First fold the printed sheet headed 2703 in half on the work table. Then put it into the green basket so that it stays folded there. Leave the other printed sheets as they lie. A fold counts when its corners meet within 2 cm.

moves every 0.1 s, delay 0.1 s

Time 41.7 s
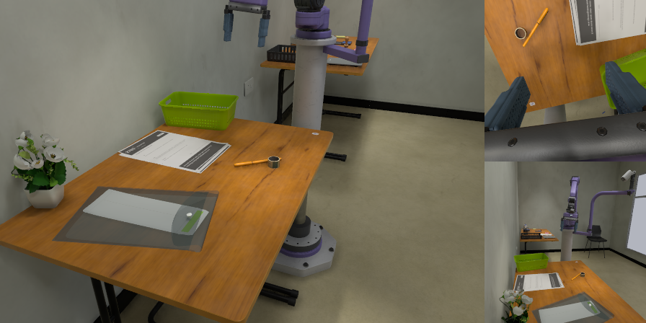C527 R503545518489599496409492541094e547445557

hold
R500502499499500499500
R499505497498499497478
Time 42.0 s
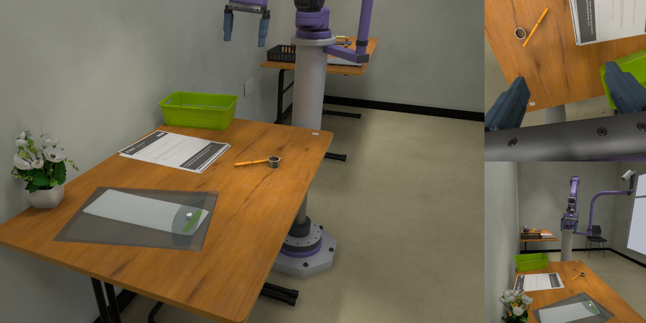C527 R503545518489599495409492541094e547445557

R497510494497497493500
R495516490494496489500
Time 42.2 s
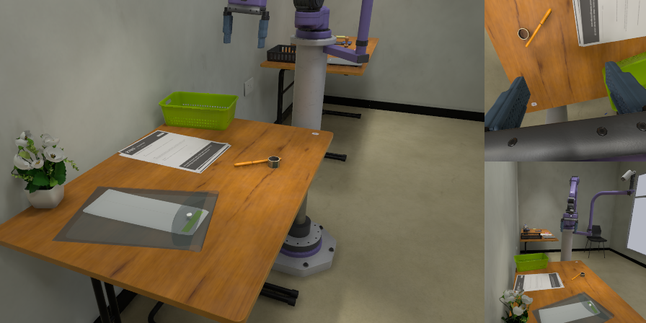C527 R503546517493600494408496540089e545445557

R491519487491496488500
R488519486489496489500
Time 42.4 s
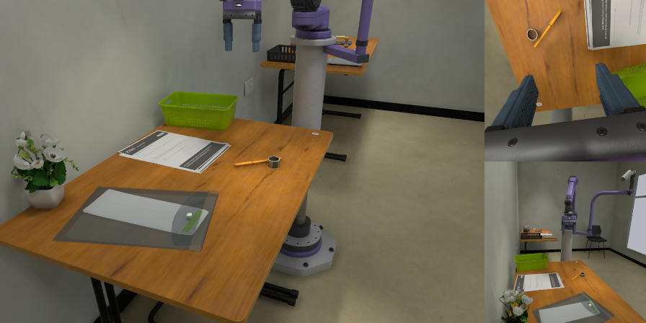C527 R501550515502599488407506537072e539447554

R484519486487497491500
R480520486486497493500
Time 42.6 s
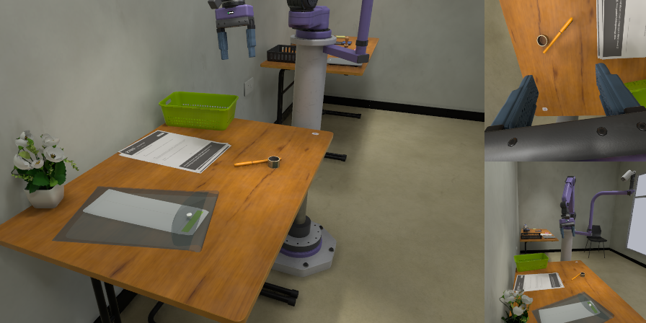C527 R498555512511597480407517533072e530449552

R476519487485498495500
R472519489484500498500
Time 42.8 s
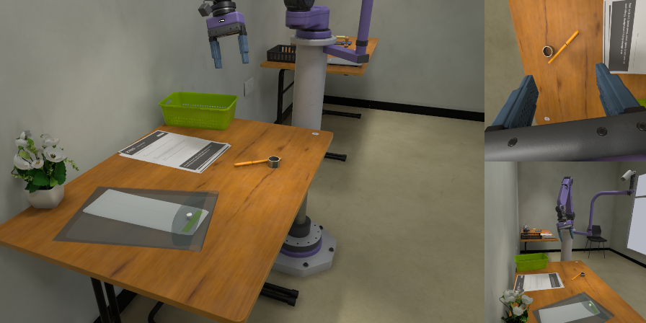C527 R494559509516594470408525529072e521452550

R467520493484501502500
R463521496484502504500
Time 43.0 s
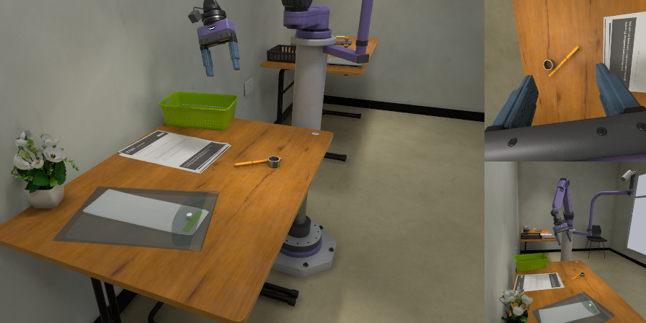C527 R487564506517589458408529527072e512456549

R460523501485504507500
R457524505487505509500
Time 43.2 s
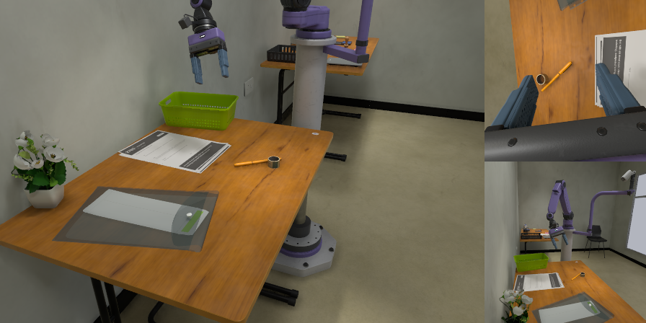C527 R478569506513584448408529525072e503461550

R455525510489506511500
R455526516490507513500
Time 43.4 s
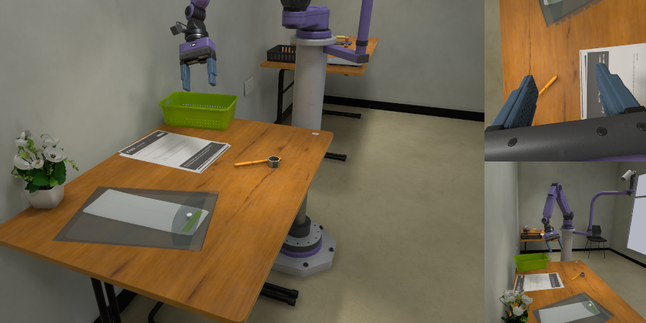C527 R469574508505580440407525526072e496467551

R457528522493508514500
R459528526496509514500
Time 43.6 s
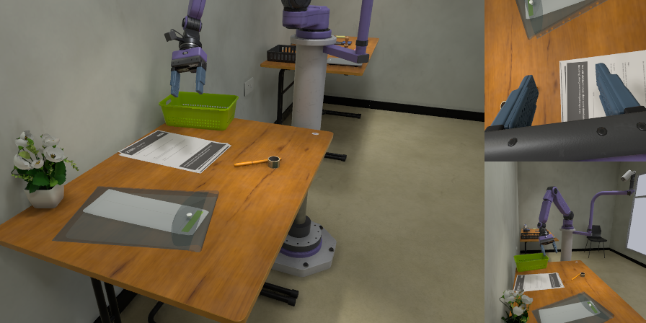C527 R459581512493575434406518530072e489473555

R465530526498508513500
R471533525499507512500
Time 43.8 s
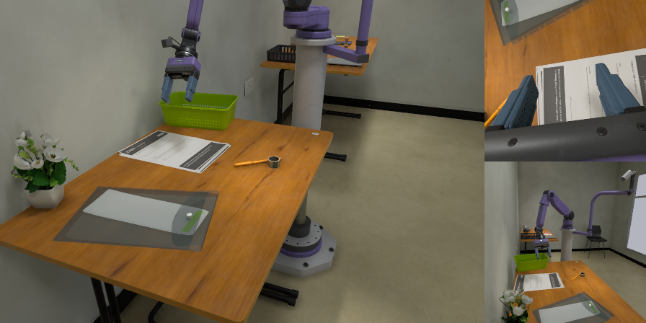C527 R450587518481572433407510536072e483480558

R481536518500505508500
R490538509501503504500
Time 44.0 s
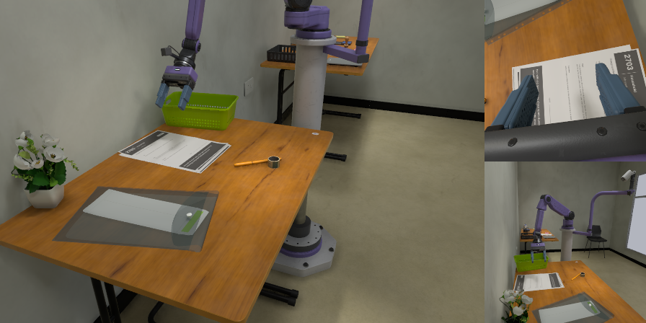C527 R444595523472570434409502541072e480488562

R497532503
R500522501
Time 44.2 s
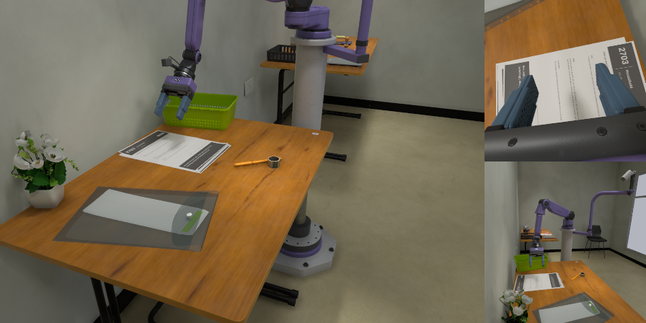C527 R443603524470569435409500542072e477496563

R500512500
hold
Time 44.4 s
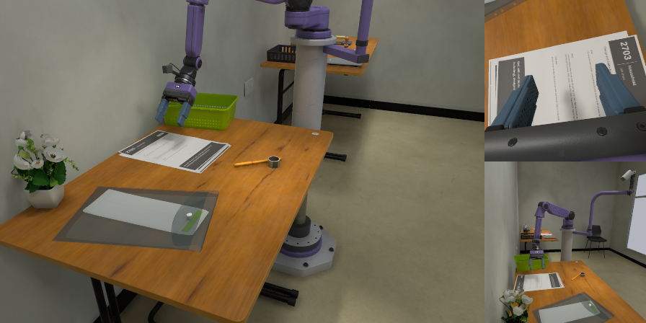C527 R443607524470570435409500542072e475501563

hold
R500501499
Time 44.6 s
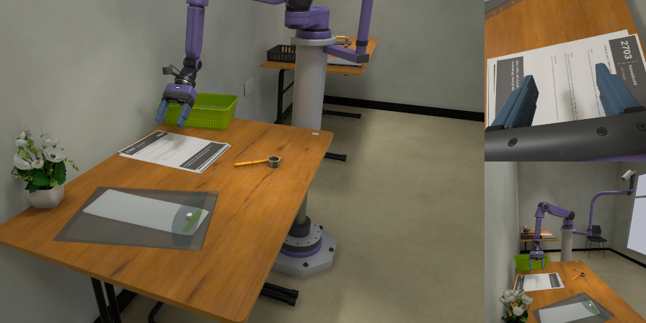C527 R442608524470570435409500542072e475502563

R500506499
R501511498
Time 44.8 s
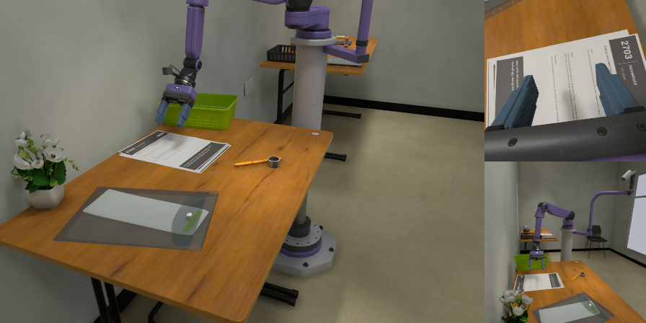C527 R442608524470570435409500542072e475502563

R501520497
R501528496
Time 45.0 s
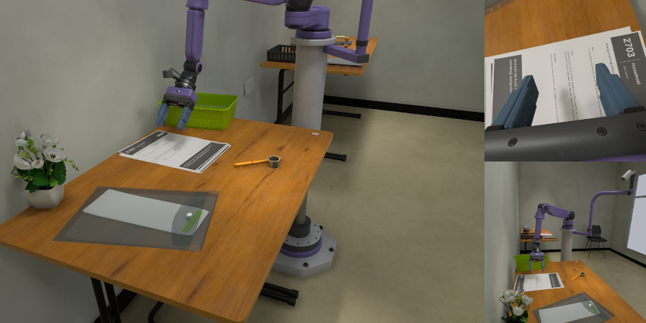C527 R443611524470570435409500542072e475505562

R501531496
R501529496500501501500
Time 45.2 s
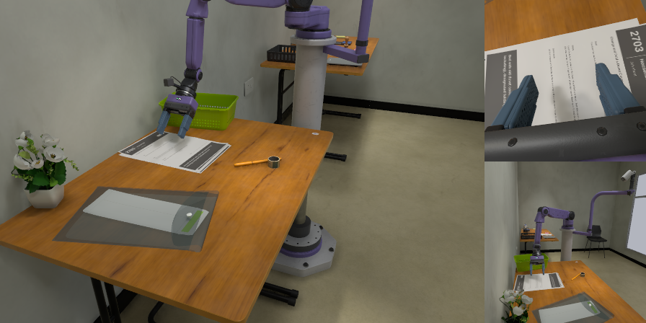C527 R443618523470570435409500542072e474511561

R501523497
R501516499
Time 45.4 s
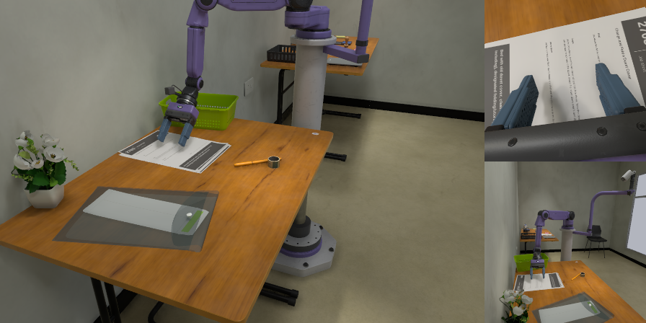C527 R443624522469569435410500543072e474517561

R500509500
R500505500
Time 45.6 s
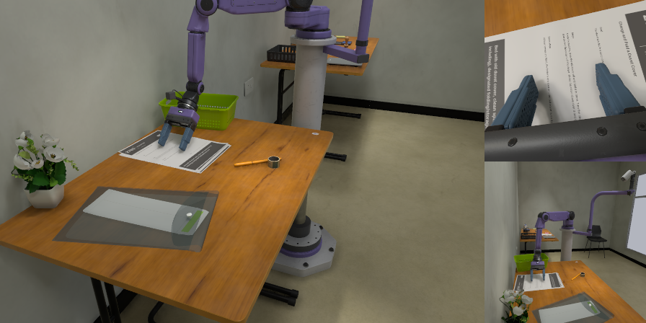C527 R443627521469569435410500543072e474521560

hold
hold
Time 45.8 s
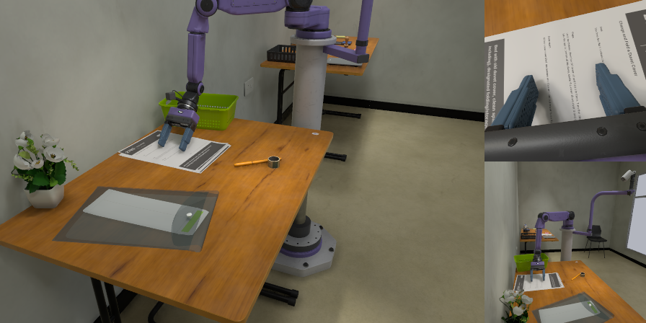C527 R443627521469569435410500543072e474522560

R500502500
R500501500501500500490
R500501500501500500490
R500501500501500500490
hold
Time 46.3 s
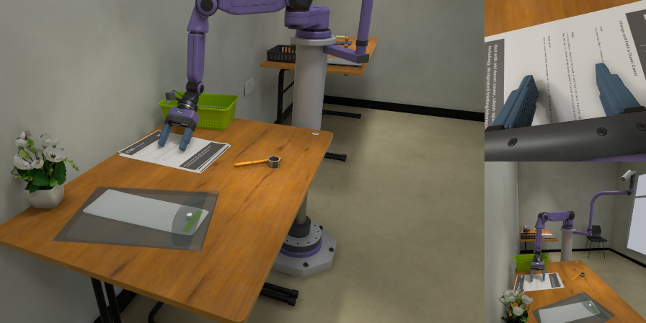C527 R443627521469569435410500543072e474522560

R500501501501500500493
hold
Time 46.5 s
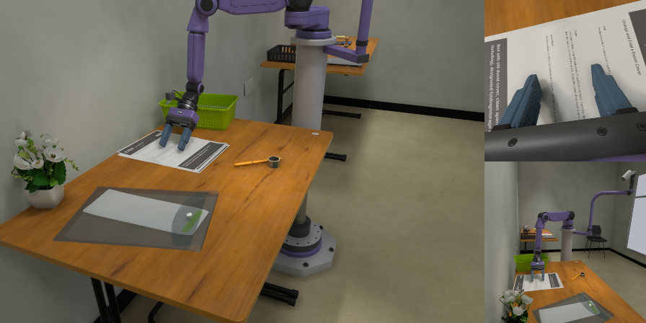C527 R443627521469569435410500543062e474522560

hold
hold
R500501501501501500509
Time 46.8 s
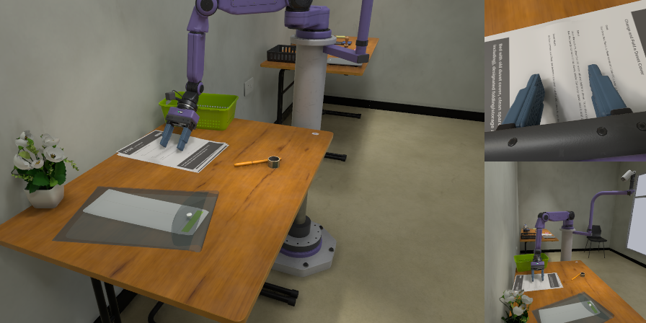C527 R443627521469570435409500542056e474521560

R500501501501501499516
hold
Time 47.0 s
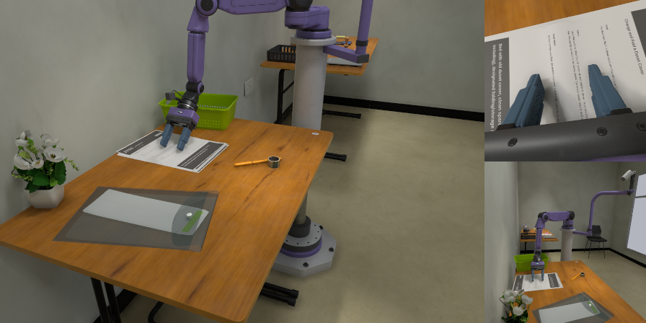C527 R443627521469570436410500543055e474521560

hold
hold
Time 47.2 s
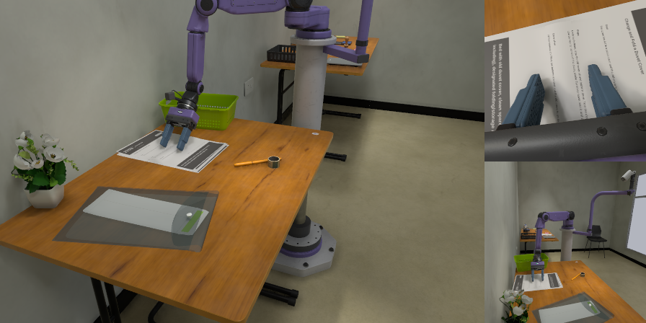C527 R443627521469570436410500543060e474521560

hold
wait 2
R503501499
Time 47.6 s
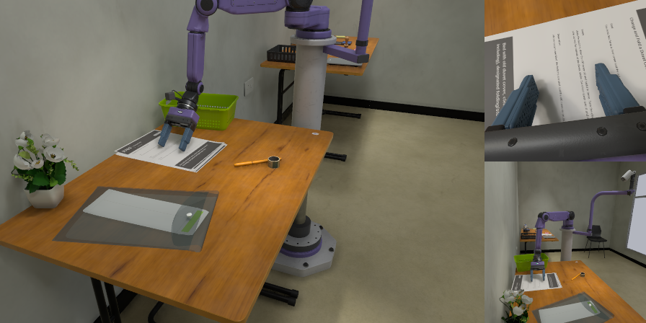C527 R443627521469570436410500543071e474521560

R506501498
R508501497
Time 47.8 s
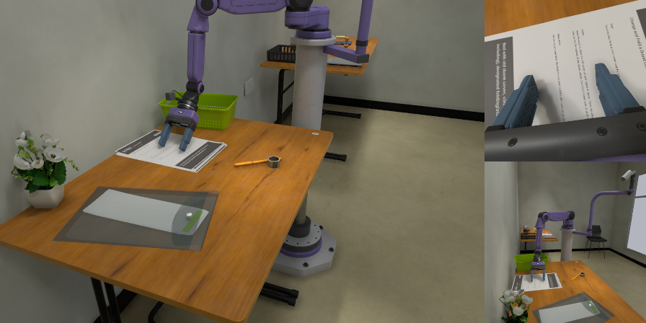C527 R444627521469570436410500543071e474521560

R508500496
R506498497
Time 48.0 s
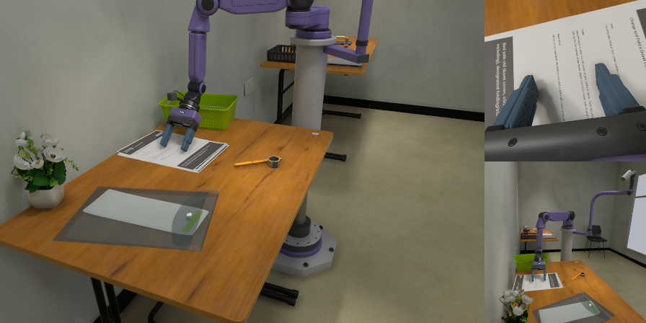C527 R445627521469570436410500543071e475521559

R502496499
R496497502
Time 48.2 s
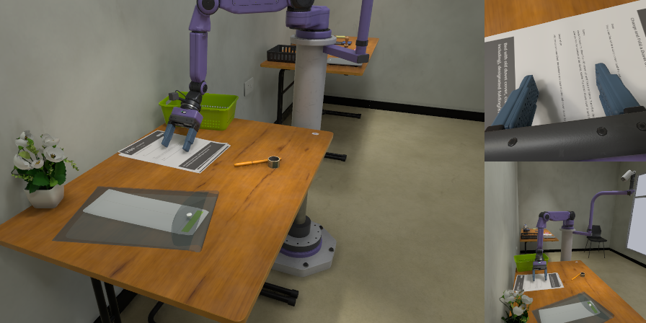C527 R446627520469570436410500543072e475520558

R492498504
R492499504
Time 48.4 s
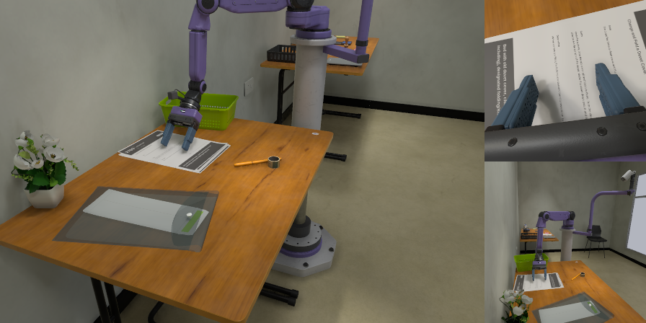C527 R445626521469570436410500543072e475520558

R494501503
hold
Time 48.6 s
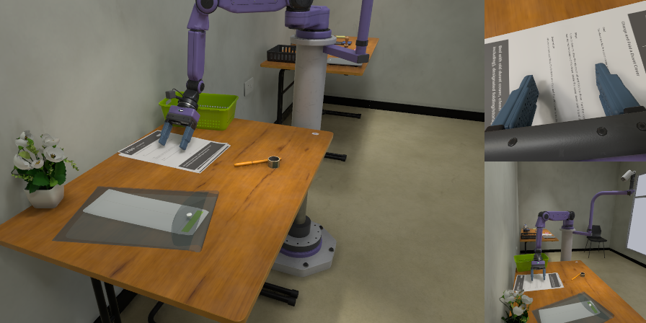C527 R444626521469570436410500543072e474520559

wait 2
R499501500
R498503501
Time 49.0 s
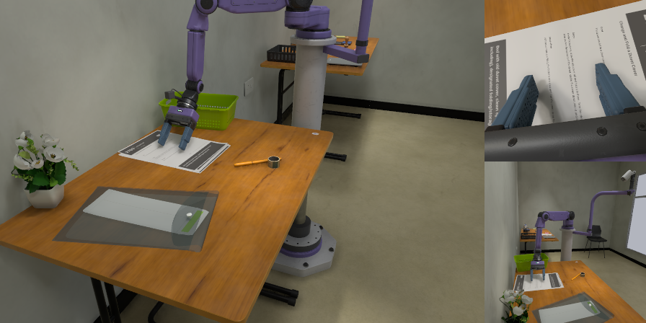C527 R443626522469570436410500543072e474520560

R499503501
R500502500500500500494
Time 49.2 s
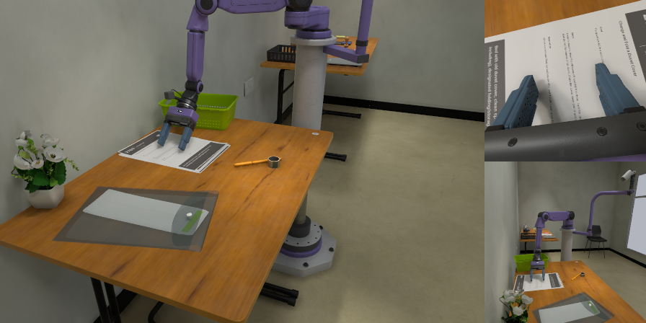C527 R443627522469570436410500543072e474521560

R500501500
R500501500501500500490
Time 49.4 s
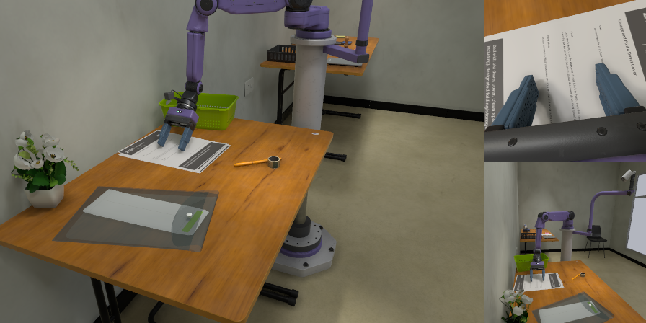C527 R443627522469570436410500543072e474521560

R500501500501500500490
R500501500501500500490
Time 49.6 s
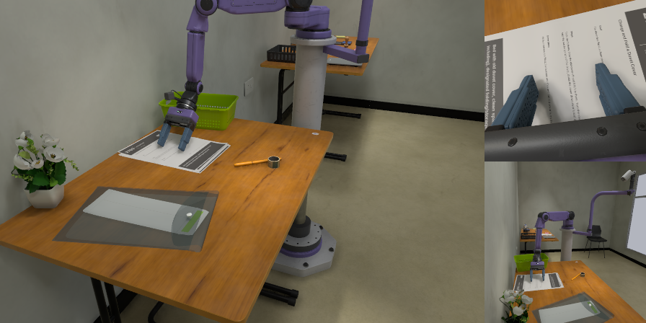C527 R443627522469571436410500543067e474521560

R500501500500500500497
hold
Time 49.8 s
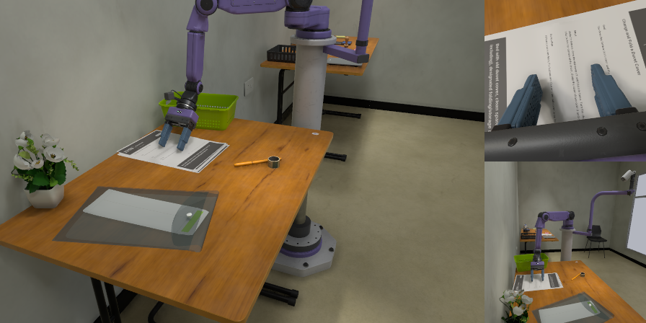C527 R443627522469571436410500543062e474521560

hold
hold
R500501500501500500496
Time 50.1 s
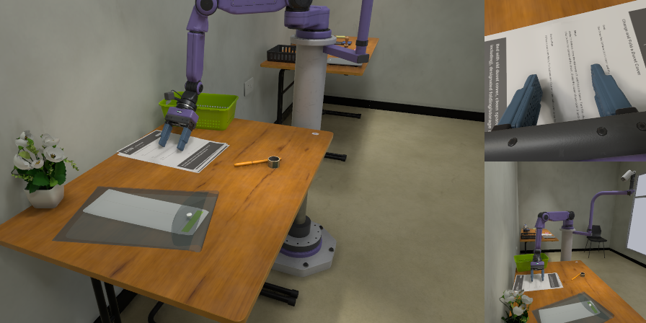C527 R443627522469571436410500543061e474521560

hold
R500501500500500500503
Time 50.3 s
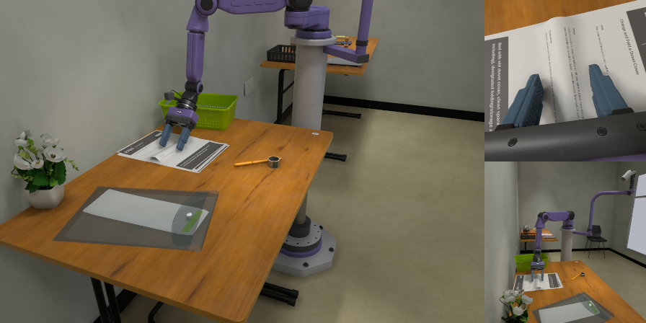C527 R443627522469571436410500543057e474521560

hold
hold
R500499500501500500515
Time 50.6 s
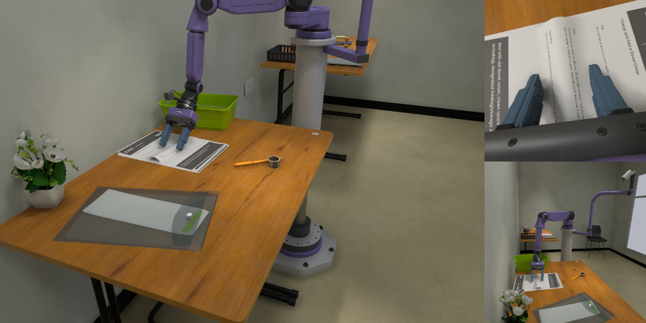C527 R443627522469571436410500543057e474521560

R500497501
R497498502
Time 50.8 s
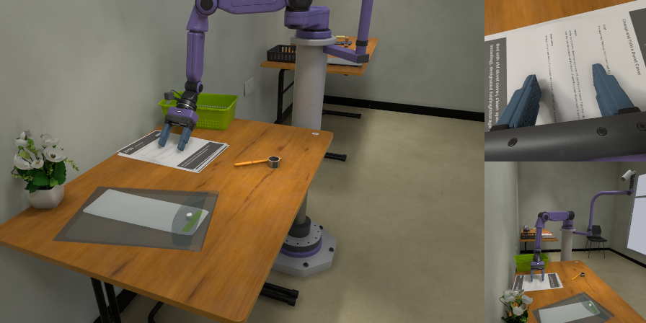C527 R443627522469571437410500543072e474521560

R494499503
R495499502
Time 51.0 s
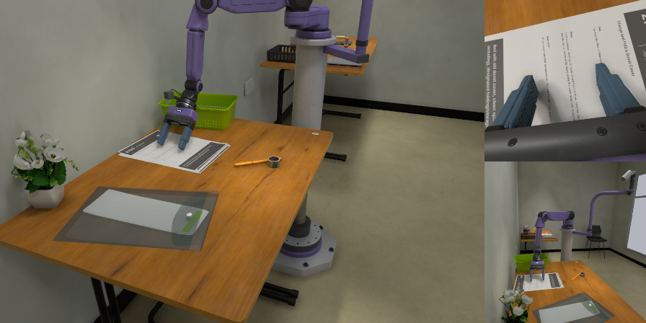C527 R442627522469571437410499543072e474520560

hold
hold
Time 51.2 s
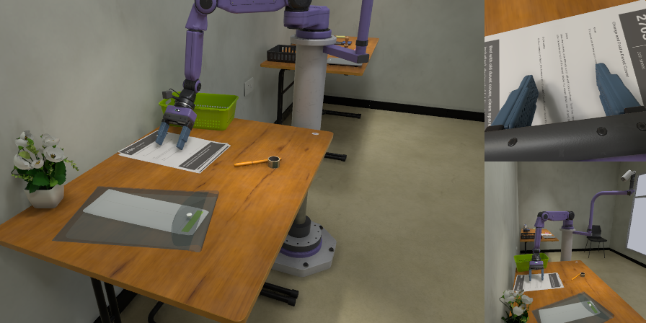C527 R441626523469571437410500543072e473520561

R503501498
R506502497
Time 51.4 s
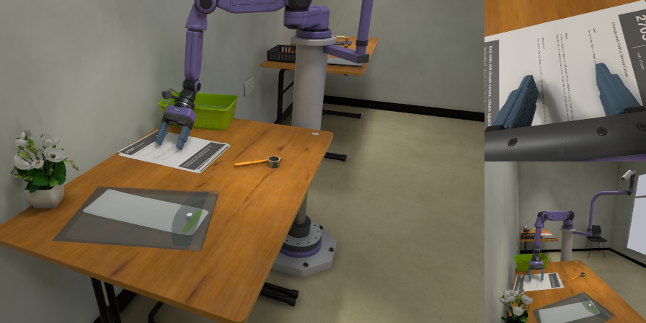C527 R441626523469571437410500543072e473520561

R504503498
R501503500
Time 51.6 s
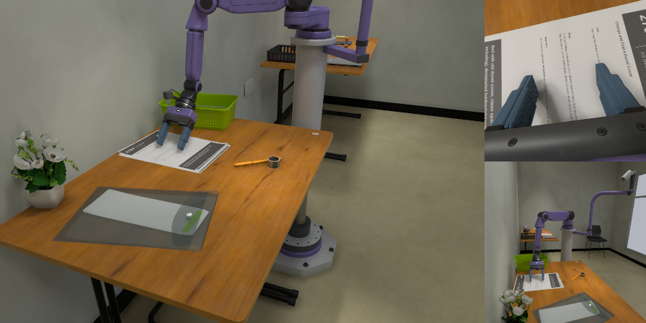C527 R442627522469571437410499543072e474520560

hold
R500501500500500499495
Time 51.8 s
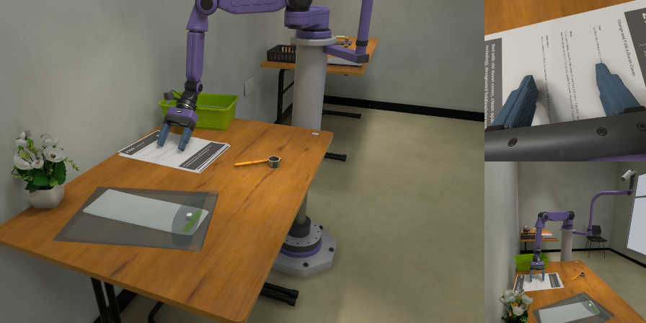C527 R442627522469571437410500543072e474521560

hold
R500501500501500500490
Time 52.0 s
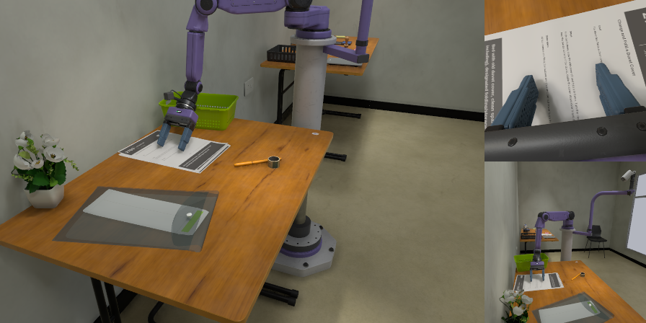C527 R442627522470571437410500543072e474521560

R500501500501500500490
R500501500501500500490
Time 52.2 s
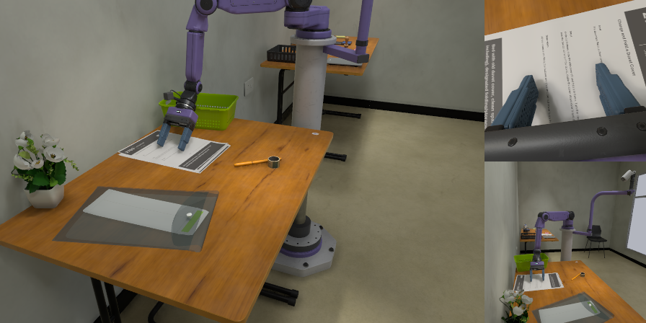C527 R442627522470571437410500543072e474521560

R500501500500500500497
hold
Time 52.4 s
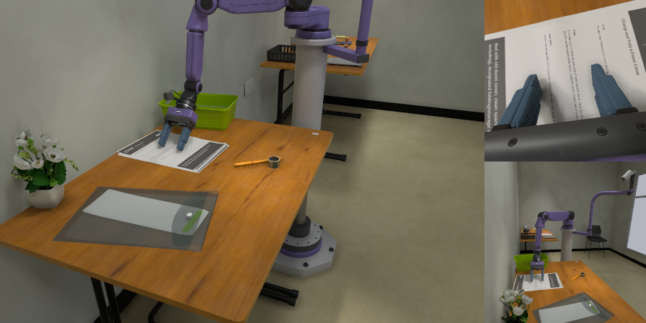C527 R442627522470572437410500543062e474520559

hold
R500501500501500500500
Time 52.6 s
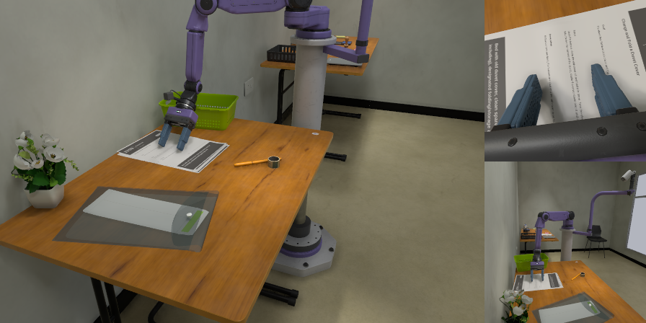C527 R442627522470571437410500543062e474521560

hold
hold
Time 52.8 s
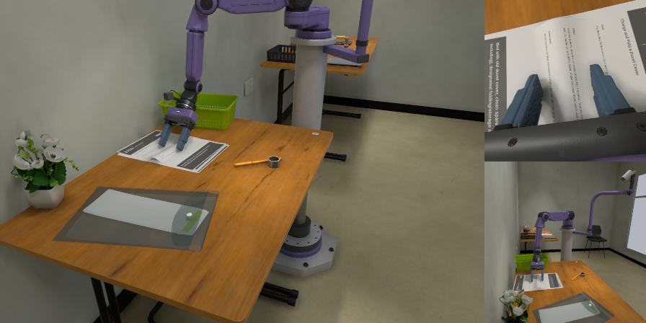C527 R442627522470572437410500543060e474520559

hold
R500501501500500500491
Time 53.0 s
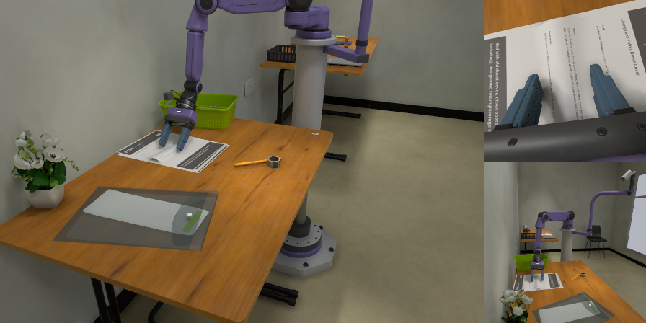C527 R442627522470572437410500543060e474520559

R500501500500500499490
R500501500501500499494
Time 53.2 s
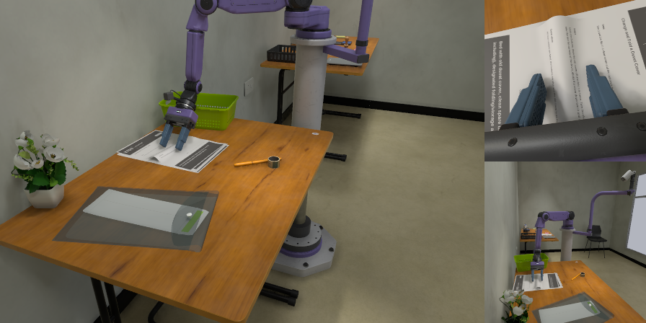C527 R442627522470572437410500543051e474520560

R500501500501500500490
hold
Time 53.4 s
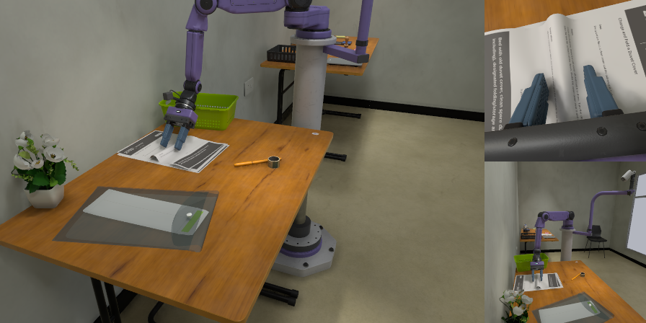C527 R442627522471572437410500543045e473520559

R500501500500500500497
hold
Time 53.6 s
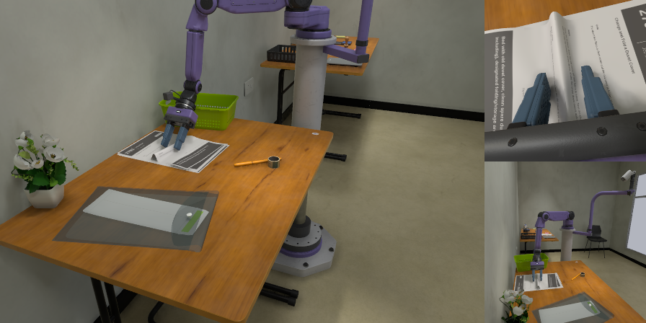C527 R442627522470572438410500543040e474520559

hold
R500501501501501499509
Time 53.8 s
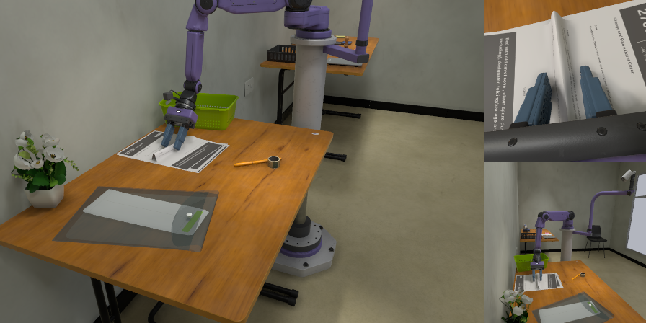C527 R442627522470572437409500543037e474520559

R500501501501501499518
R500501500
